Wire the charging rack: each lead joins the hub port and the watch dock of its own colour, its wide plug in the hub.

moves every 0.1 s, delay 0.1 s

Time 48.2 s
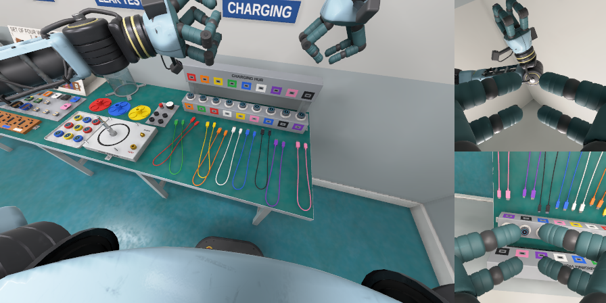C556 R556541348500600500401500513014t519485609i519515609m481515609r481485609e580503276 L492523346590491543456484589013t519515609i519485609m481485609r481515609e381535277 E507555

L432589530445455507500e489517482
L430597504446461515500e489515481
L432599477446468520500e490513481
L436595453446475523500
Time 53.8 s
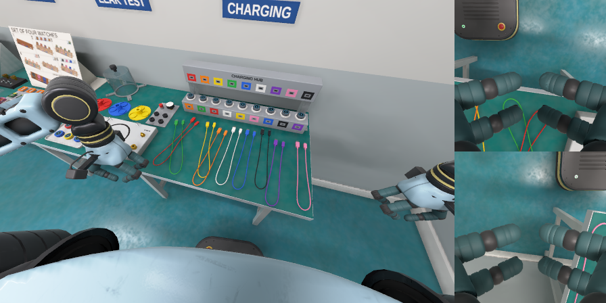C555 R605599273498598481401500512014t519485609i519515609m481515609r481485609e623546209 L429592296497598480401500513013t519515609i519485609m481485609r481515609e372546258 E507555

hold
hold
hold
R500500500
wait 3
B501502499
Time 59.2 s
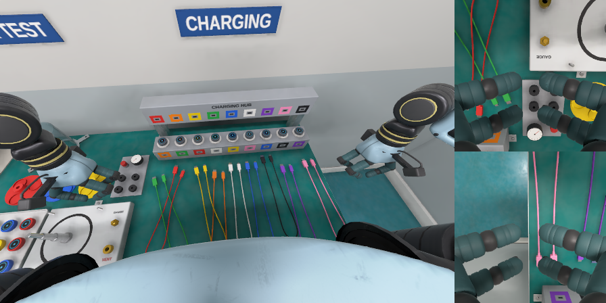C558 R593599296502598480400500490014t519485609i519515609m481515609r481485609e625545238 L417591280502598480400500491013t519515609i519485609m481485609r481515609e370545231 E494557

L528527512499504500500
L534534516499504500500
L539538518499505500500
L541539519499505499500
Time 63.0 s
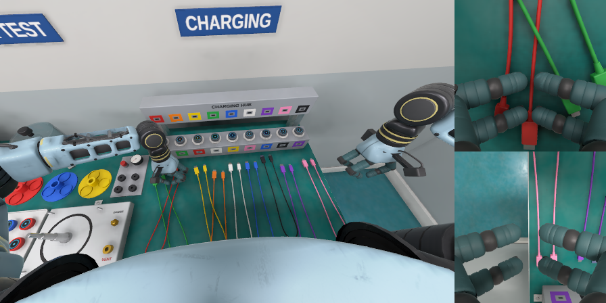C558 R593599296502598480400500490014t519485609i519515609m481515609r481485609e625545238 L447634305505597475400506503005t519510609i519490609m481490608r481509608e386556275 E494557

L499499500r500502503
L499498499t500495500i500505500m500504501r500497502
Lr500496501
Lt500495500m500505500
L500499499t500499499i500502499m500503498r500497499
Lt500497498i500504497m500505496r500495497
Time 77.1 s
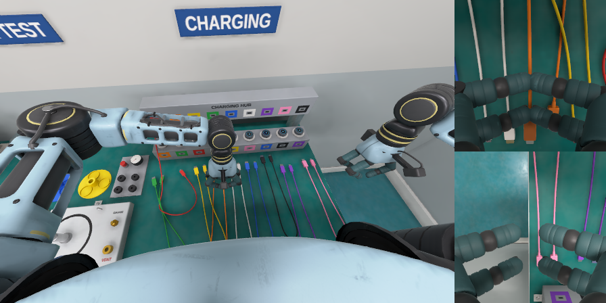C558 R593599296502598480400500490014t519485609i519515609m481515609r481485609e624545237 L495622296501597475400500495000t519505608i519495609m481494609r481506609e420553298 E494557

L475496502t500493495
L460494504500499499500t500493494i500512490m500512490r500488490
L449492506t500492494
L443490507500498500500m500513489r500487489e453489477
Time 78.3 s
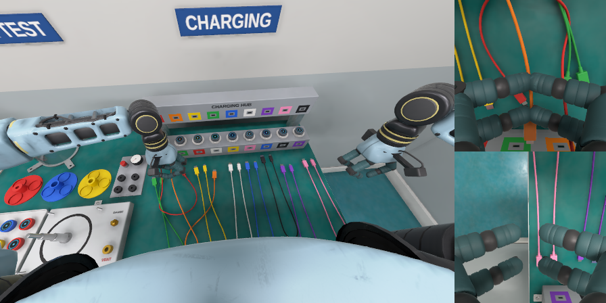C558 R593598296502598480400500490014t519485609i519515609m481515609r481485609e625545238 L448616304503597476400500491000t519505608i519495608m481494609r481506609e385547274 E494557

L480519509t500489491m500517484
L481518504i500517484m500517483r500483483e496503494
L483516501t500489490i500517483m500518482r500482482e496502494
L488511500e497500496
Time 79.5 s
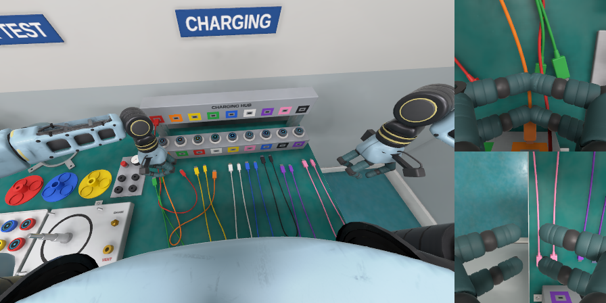C558 R593599296502598480400500490014t519485609i519515609m481515609r481485609e625545238 L438625309502597476400500490000t519505608i519495608m481495609r481506609e383550273 E494557

L499500509
L499500507
L499500506
L499499508
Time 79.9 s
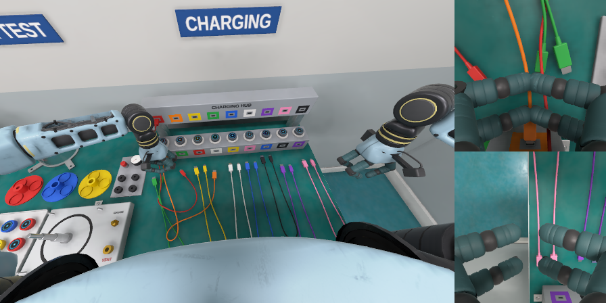C558 R593599296502598480400500490014t519485609i519515609m481515609r481485609e625545238 L438625312502597476400500490000t519505608i519495608m481495609r481506609e385550274 E494557

L498499510
L498499512
L498500514
hold
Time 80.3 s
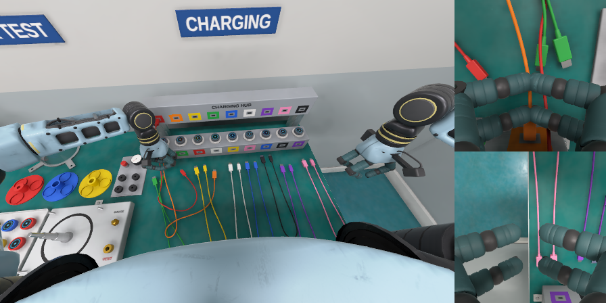C557 R593599297502598481400500490014t519485609i519515609m481515609r481485609e625545239 L438625315502597476400500490000t519505608i519495608m481495609r481506609e386550277 E494557

Lm500519479
L499500507r500480479
L499499503
L499499500
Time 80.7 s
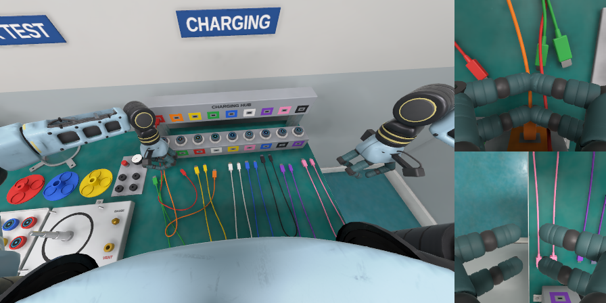C557 R593599297502598481400500490014t519485609i519515609m481515609r481485609e625545239 L438625315502597476400500490000t519505608i519495608m481495609r481506609e386550277 E494557

L500499499
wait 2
L500499501
L500499503
hold
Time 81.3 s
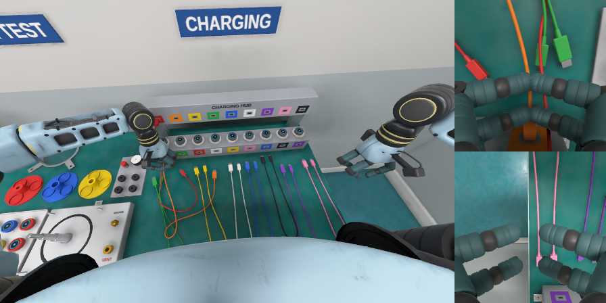C558 R593599296502598480400500490014t519485609i519515609m481515609r481485609e625545238 L438625314502597476400500490000t519505608i519495608m481495609r481506609e385550275 E494557

hold
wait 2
Lt500489490i500517483m500517481r500482481
Lt500497496i500507492m500508491r500492491
Lt500507500i500495499m500495498r500504498
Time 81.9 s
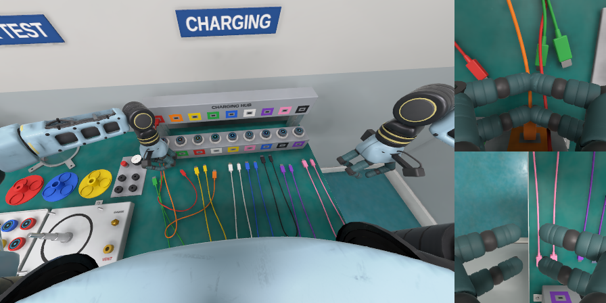C558 R593599296502598480400500490014t519485609i519515609m481515609r481485609e625545238 L438625314502597476400500490000t519505608i519495608m481495609r481506609e385550276 E494557

Lt500510502i500490501m500490500r500509500
Lm500489501r500510501
Lm500490502r500510502
L499500499t500502500m500496501r500508501
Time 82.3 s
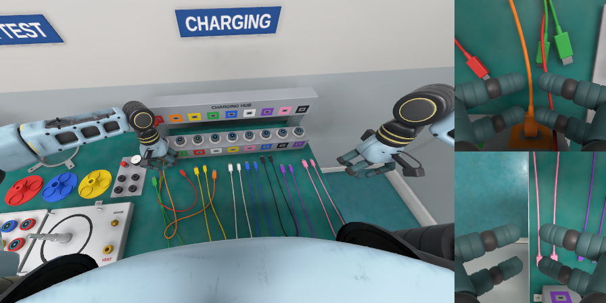C558 R593599296502598480400500490014t519485609i519515609m481515609r481485609e625545237 L438625315502597476400500490012t519514609i519487609m481485609r481515609e385550275 E494557

Lm500499500r500502500
Li500499500m500502500r500499500
Lr500497500
L500499498m500501500
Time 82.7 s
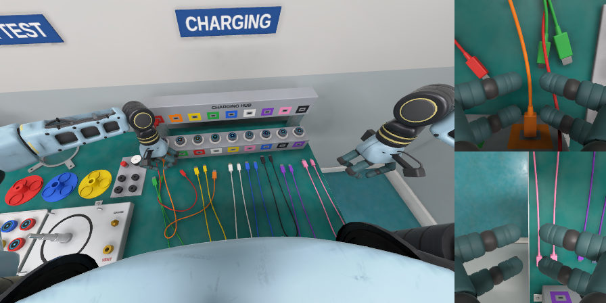C558 R593599296502598480400500490014t519485609i519515609m481515609r481485609e625545237 L438625315502597476400500490014t519515609i519485609m481485609r481516609e385550275 E494557

L500498498
L500492496
L500481493
L501469490
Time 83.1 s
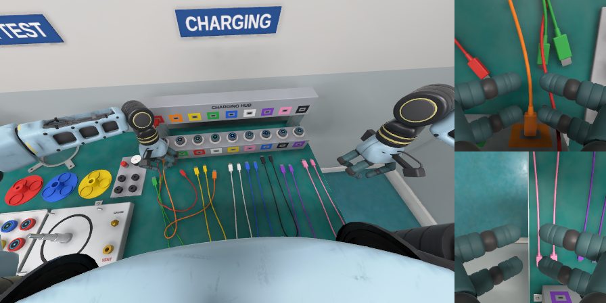C558 R593599296502598480400500490014t519485609i519515609m481515609r481485609e625545237 L438622314502597477400500490014t519515609i519485609m481485609r481515609e385549274 E494557

L502460487e493484493
L512462486500499500500
L527473484499498500500
L542490483499496500500
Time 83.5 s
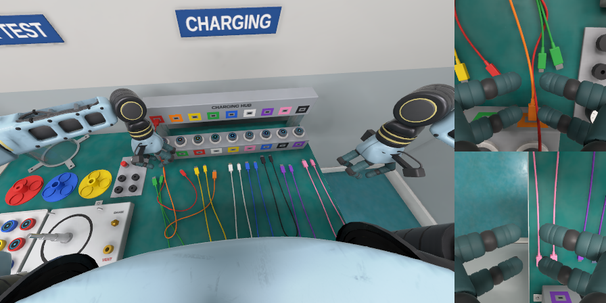C558 R593599296502598480400500490014t519485609i519515609m481515609r481485609e625545238 L442610310502597477401500489014t519515609i519485609m481485609r481515609e384545273 E494557

L553504484499495500500
L558513485499494499500e527505530
L559517485499494499500
L558519486500494499500
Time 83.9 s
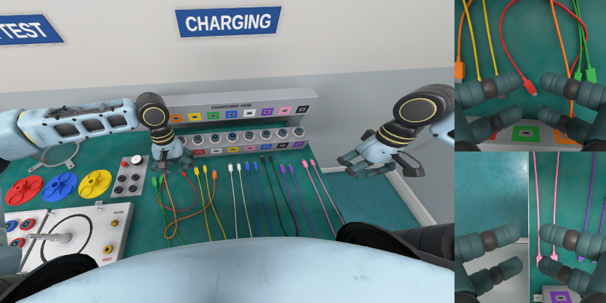C558 R593599296502598480400500490014t519485609i519515609m481515609r481485609e624545237 L461613304503597476402499483014t519515609i519485609m481485609r481515609e392546283 E494557

L556520486500494499500
L547522488500495499500
L533524492
L518521495500498498500
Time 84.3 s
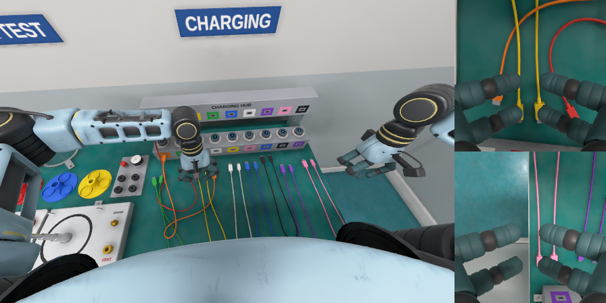C558 R593599296502598480400500490014t519485609i519515609m481515609r481485609e624545237 L478620300504597476403499477014t519515609i519485609m481485609r481515609e404551291 E494557

L507513497
hold
hold
hold
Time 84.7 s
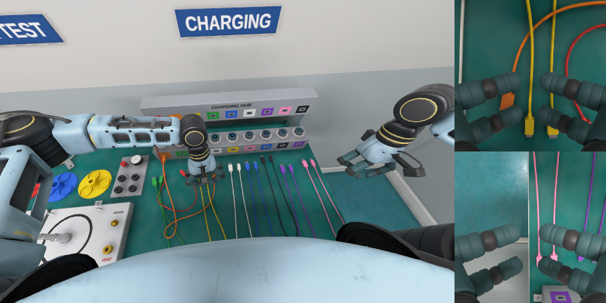C558 R593599296502598480400500490014t519485609i519515609m481515609r481485609e624545237 L480624300506597476403500476014t519515609i519485609m481485609r481515609e405553291 E494557

L499503503500497500500t500495500i500505500m500505500r500495500
L499507506500493500500t500496498i500506497m500506497r500494497
L499512510500489500500t500496500i500504500m500504500r500496500e502501501
L499514512501486500500t500495497i500507495m500508495r500492495e501504500
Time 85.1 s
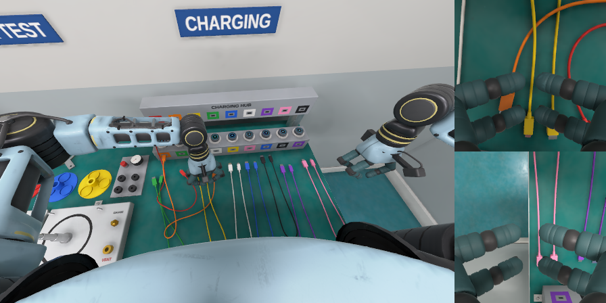C558 R593599296502598480400500490014t519485609i519515609m481515609r481485609e624545237 L480626302508597476405500470006t519511608i519489608m481489608r481510608e405554291 E494557

L499515513501486500500t500500501i500500501m500500501r500500501e501504500
L499515511501488500500t500496498i500507496m500507496r500493496e502507500
L499515507500492500500t500501502i500498503m500497503r500503503
L499515503r500503502
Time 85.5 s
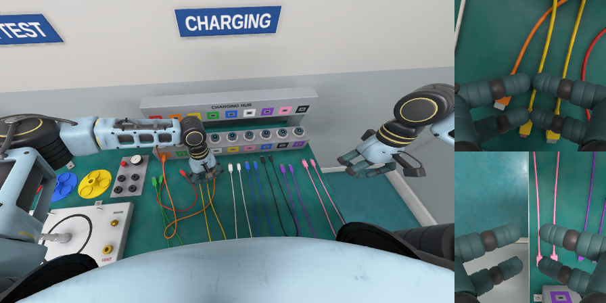C558 R593599296502598480400500490014t519485609i519515609m481515609r481485609e624545237 L480631306511597478410500456000t519508607i519494606m481493607r481507607e406555291 E494557

L498511503i500496503
L498507502m500498501
L498503501t500501500
hold
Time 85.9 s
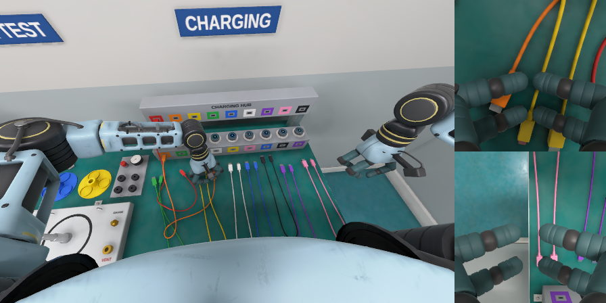C558 R593599296502598480400500490014t519485609i519515609m481515609r481485609e624545237 L480634307511597478411500455004t519510609i519490609m481490609r481510609e406557291 E494557

hold
Lt500495500i500505500m500505500r500495500
hold
Lt500495500i500505500
Lt500499499i500502498m500502499r500498499
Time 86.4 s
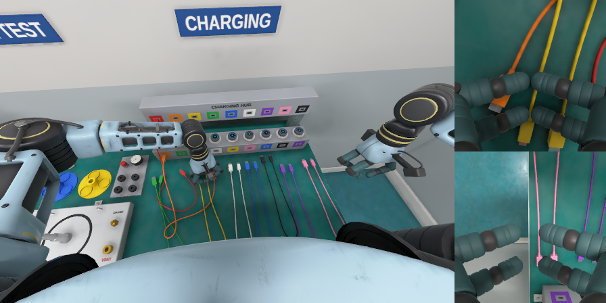C558 R593599296502598480400500490014t519485609i519515609m481515609r481485609e624545238 L480634307511597478411500455000t519507609i519493609m481493609r481507609e406557291 E494557

Lt500497497i500505496m500505497r500495497
hold
Lt500497498
L499499500
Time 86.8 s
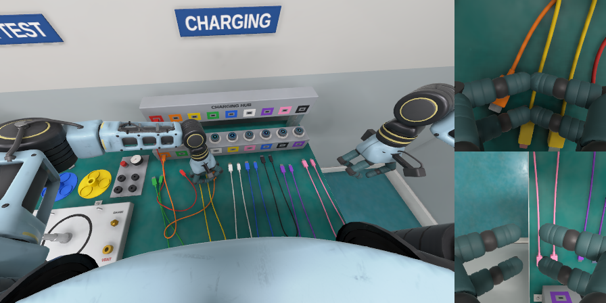C558 R593599296502598480400500490014t519485609i519515609m481515609r481485609e624545238 L480634307511597478411500455000t519506608i519494609m481494608r481506608e406557291 E494557

hold
L499499500
L499498499i500505497
Lt500497498m500505497r500496497
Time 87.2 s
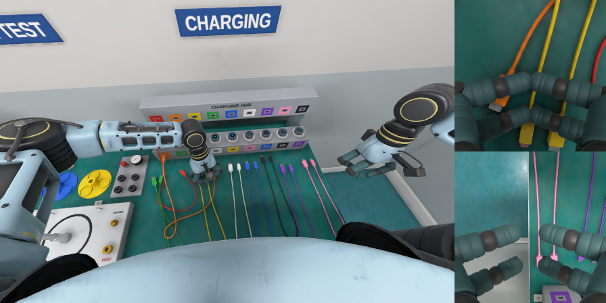C558 R593599296502598480400500490014t519485609i519515609m481515609r481485609e624545237 L480634307511597478411500455000t519506608i519494609m481494608r481506608e406557291 E494557

L500495498t500496498i500506497r500495497
L500490497i500506496m500506496r500494496
L500482495t500496497i500507495m500506495
L501475493t500495497i500508495m500507495r500493495
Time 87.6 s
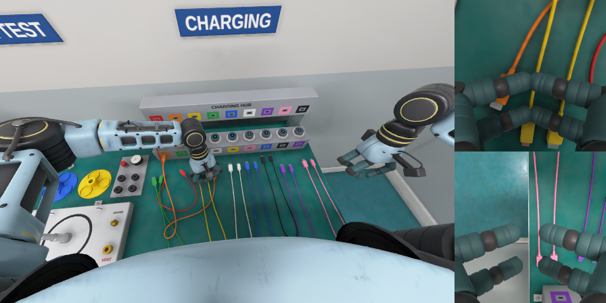C558 R593599296502598480400500490014t519485609i519515609m481515609r481485609e624545237 L480632307511597478411500455000t519506609i519494609m481494609r481506608e406556291 E494557

L501473493t500495496i500508494m500508494
L501475493i500509493r500492494
L500482495t500494496m500509493r500491493
Li500510493
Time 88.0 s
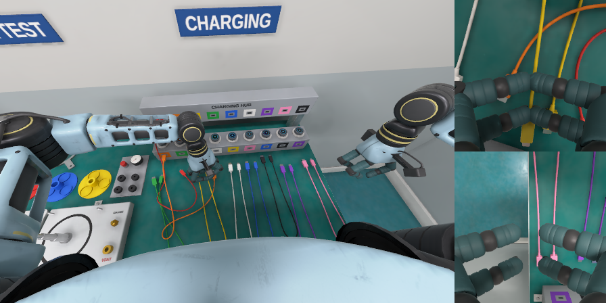C558 R593599296502598480400500490014t519485609i519515609m481515609r481485609e624545237 L480623305511597478411500455000t519505608i519495609m481495609r481506608e404552291 E494557

Lt500494495i500510492m500510492r500490492
L500499498t500493495i500511492
Li500511491m500511491r500489491
Lt500493494i500512490m500511490
Lt500492494m500512490r500488490
L505500500500502500500i500513489m500513489
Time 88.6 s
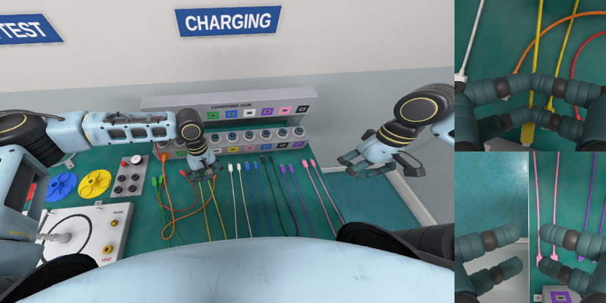C558 R593599296502598480400500490014t519485609i519515609m481515609r481485609e624545237 L480622304511597478411500455000t519505608i519495609m481495609r481506608e404552291 E494557

L516500503500505500500t500492494r500487489
L529499506499509500500t500491493i500514488m500513488r500487488
L542499509498512501500m500514488r500486488e548503520
L550500511498514501500t500491492i500514487m500514487r500486487e558501520
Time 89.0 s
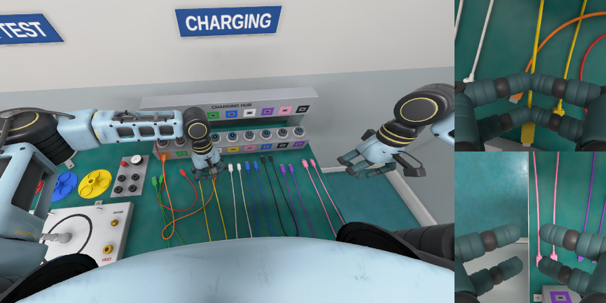C558 R593599296502598480400500490014t519485609i519515609m481515609r481485609e625545238 L487622306509597476408499461000t519505608i519495609m481495609r481505608e414553295 E494557

L553501512499515500500t500490492i500515486m500515486r500485487
L545504514499513500500r500485486
L531508516500509500500t500490491i500516485m500516485r500484485
L517508514500505500500
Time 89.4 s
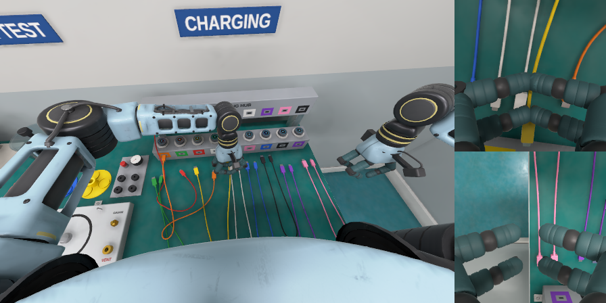C558 R593599296502598480400500490014t519485609i519515609m481515609r481485609e624545237 L503623310503596472403497477000t519505608i519495609m481495609r481505608e433555299 E494557

L507506508t500489491i500517484m500517484r500483484
L501502503501501499500i500517483m500517483
Lt500489491r500483483
Lt500489490i500518482m500518482r500482482
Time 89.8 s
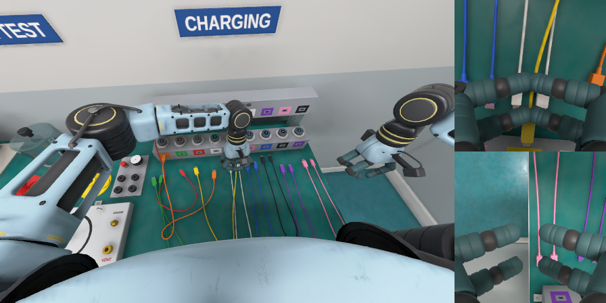C558 R593599296502598480400500490014t519485609i519515609m481515609r481485609e624545237 L507625313503596472402497480000t519505608i519495608m481495609r481505609e436556299 E494557

Lt500488490m500518482
Lt500488489i500518481m500519480r500482481
L499500503501501500500i500519481r500481481
L497501508501502501500i500519480r500481480
L497501511501503501500
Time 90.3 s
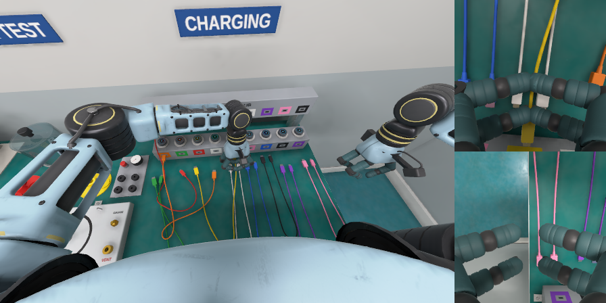C558 R593599296502598480400500490014t519485609i519515609m481515609r481485609e624545237 L507625314503596473402497481000t519504608i519495608m481495609r481505609e436556300 E494557

L497500510
L498500508
L499499507
L499499507
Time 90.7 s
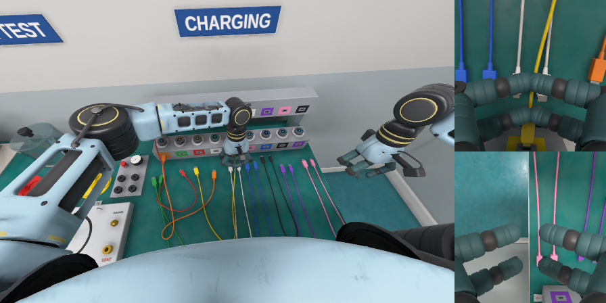C558 R593599296502598480400500490014t519485609i519515609m481515609r481485609e624545237 L506625318501596473401497483000t519504608i519495608m481495609r481505609e438556299 E494557

L498499509
L497500512
L497500515
L498500513
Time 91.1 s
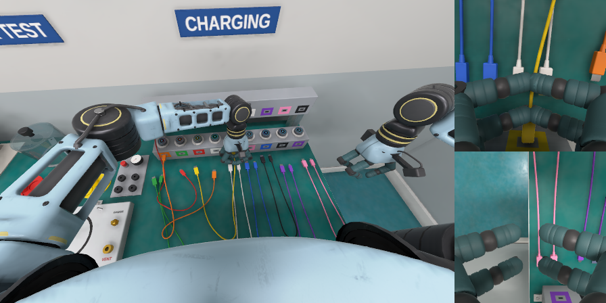C558 R593599296502598481400500490014t519485609i519515609m481515609r481485609e624545238 L506625320501596473401497484000t519504608i519495608m481495609r481505609e439556300 E494557

L497500513m500519479
L498500510
L498501505r500480479
L498501502
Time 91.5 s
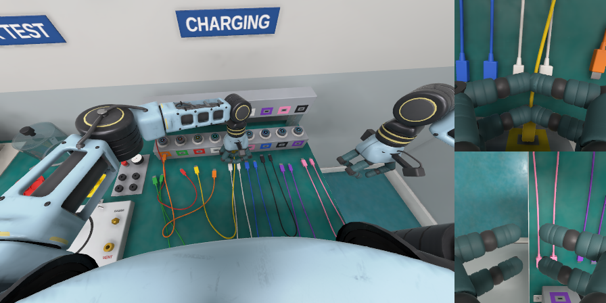C557 R593599297502598481400500490014t519485609i519515609m481515609r481485609e624545240 L506625322501596473401497483000t519504608i519495608m481495610r481506609e439556301 E494557

L498501500
L499500500
hold
L499500501
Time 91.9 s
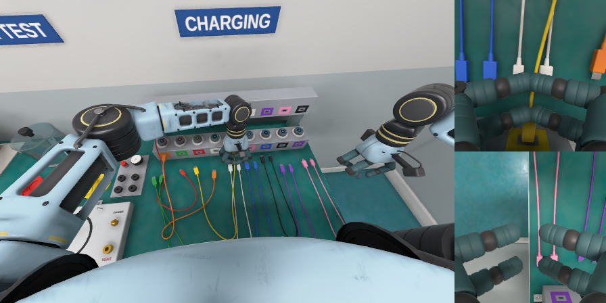C558 R593599296502598480400500490014t519485609i519515609m481515609r481485609e624545238 L506625320501596474401497483000t519504608i519495608m481495610r481506609e439556300 E494557

L498500503
L498500504
hold
hold
hold
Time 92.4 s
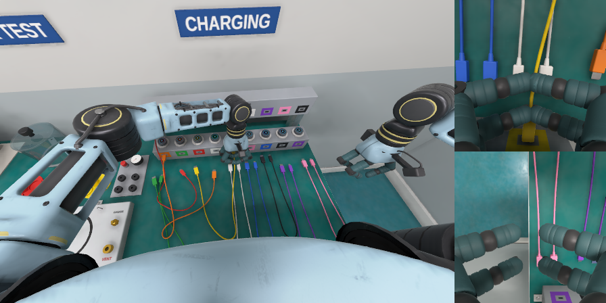C558 R593599296502598480400500490014t519485609i519515609m481515609r481485609e624545239 L506625321501596474401497483000t519504608i519495608m481495610r481506609e439556300 E494557

Li500519481
Lt500493493i500513487m500513485r500486485
Lt500502499i500501496m500501495r500498495
Lt500510501i500491500m500491499r500508499
Lt500509502i500490501m500489500r500510500
Lm500489501r500510502
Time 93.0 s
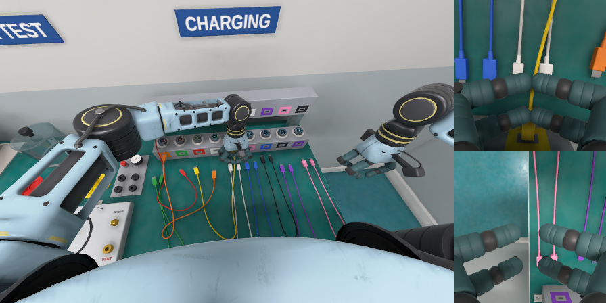C558 R593599296502598480400500490014t519485609i519515609m481515609r481485609e624545238 L506625321501596474401497483006t519512608i519490608m481490608r481511608e439556300 E494557

Lt500503501m500491502r500505501
Lm500496501
Lm500501500
L499499498
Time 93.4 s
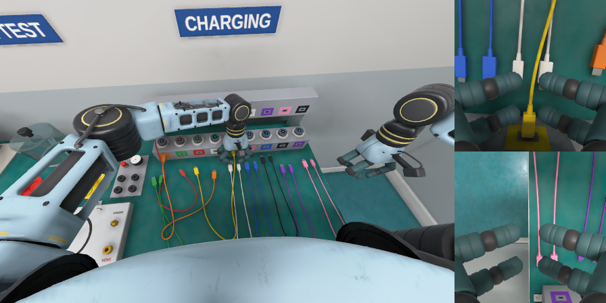C558 R593599296502598480400500490014t519485609i519515609m481515609r481485609e624545237 L506625321501596473401497483013t519515609i519485609m481483609r481515609e439556300 E494557

L499499498
L499498498
L500497497
L500491492
L501485485e493489501
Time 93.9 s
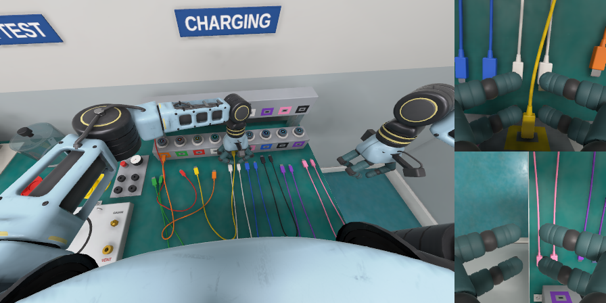C558 R593599296502598480400500490014t519485609i519515609m481515609r481485609e624545237 L506625320501596473401497483013t519515609i519485609m481485609r481515609e438556299 E494557

L504481475501502499500
L508483466501504499500
L511492460501506498500
L512503459501507498500
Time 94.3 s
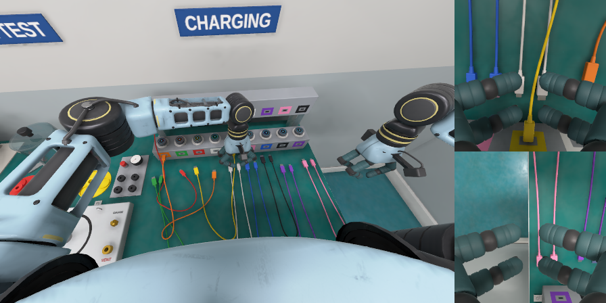C558 R593599296502598480400500490014t519485609i519515609m481515609r481485609e624545237 L508619312501597475401498486013t519515609i519485609m481485609r481515609e436552300 E494557

L510512469501506498500
L506516480
L502512491
L500506496
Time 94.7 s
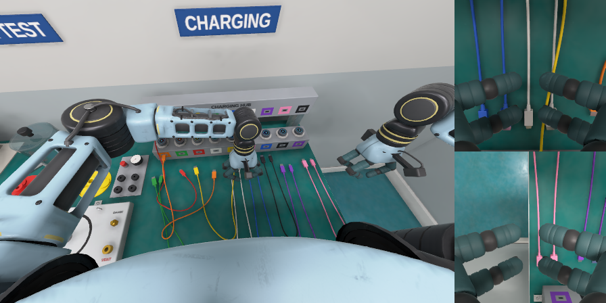C558 R593599296502598480400500490014t519485609i519515609m481515609r481485609e624545238 L511623302502597476400500492013t519515609i519485609m481485609r481515609e436555300 E494557

hold
hold
hold
L500502501500496499500t500498499i500502499m500502499r500498499
L501504504500492498500t500493495i500509494m500509494r500490494
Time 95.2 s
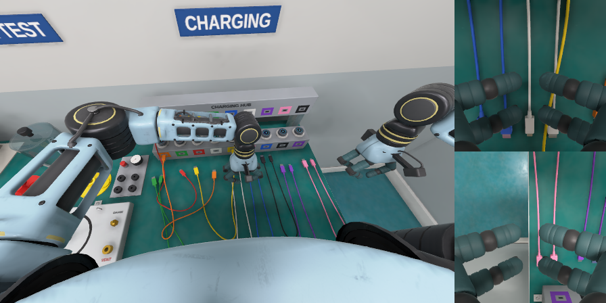C558 R593599296502598480400500490014t519485609i519515609m481515609r481485609e624545237 L511623301502597476400500492013t519515609i519485609m481485609r481515609e436555300 E494557

L502507506500487498500t500497498i500504498m500503498r500496498
L502509509501483498500t500493495i500510493m500510493r500490493e495503499
L502510510501480497500t500500501i500501501m500501501r500499501e494503499
L503511510501479497500t500495498i500508496m500508496r500492496
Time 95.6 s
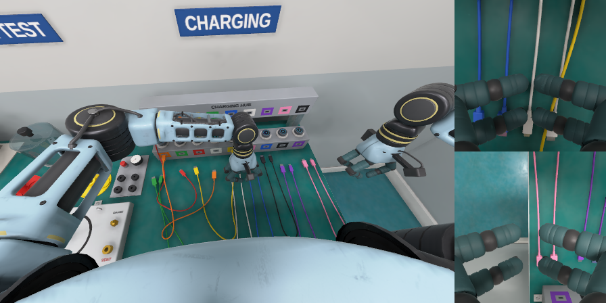C558 R593599296502598480400500490014t519485609i519515609m481515609r481485609e624545237 L512626304508597477403502476000t519509605i519493604m481492604r481508604e435557299 E494557

L502511509501481497500t500503504i500495505m500496505r500504505
L502511508501483498500
L500512506501489498500t500503503i500495504
L499514504501494499500
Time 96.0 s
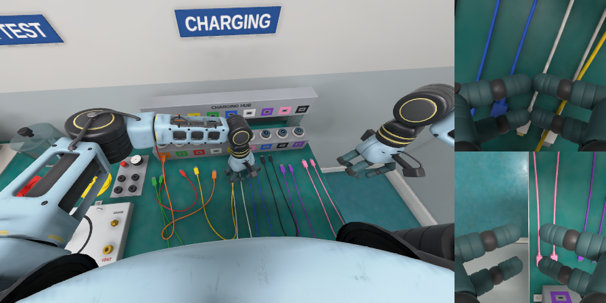C558 R593599296502598480400500490014t519485609i519515609m481515609r481485609e624545237 L513631308515597480411505455004t519510608i519491608m481490608r481509608e433559299 E494557

L498512503i500499501
L498508503
hold
hold
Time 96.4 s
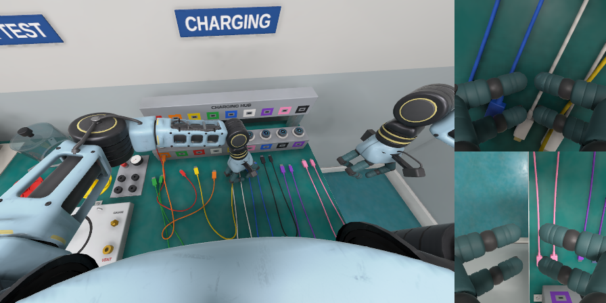C558 R593599296502598480400500490014t519485609i519515609m481515609r481485609e624545237 L513634309517597481412506452005t519511609i519489609m481489609r481510609e433561298 E494557

hold
Lt500495500i500505500r500496500
hold
Lt500495500i500505500r500501500
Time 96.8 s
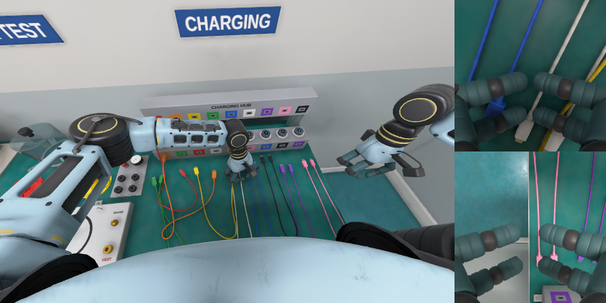C558 R593599296502598480400500490014t519485609i519515609m481515609r481485609e624545238 L513635309517597481412506452000t519508609i519492609m481489609r481508608e433561299 E494557

Lt500495500i500505500r500502501
Lt500495500i500505500
Lt500494499i500506499
L499499499t500498499i500503498m500501500r500500501
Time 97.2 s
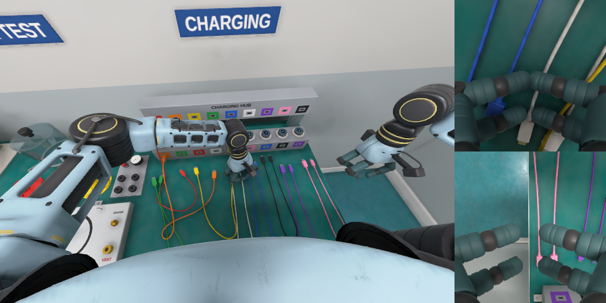C558 R593599296502598480400500490014t519485609i519515609m481515609r481485609e624545238 L513635309517597481412506452000t519505611i519493612m481489609r481509608e433561298 E494557

Lt500495495i500509493m500507496r500494497
Lt500490490i500516485m500514490r500487491
L499498499t500485485i500522477m500519483r500482483
Li500522477r500484485
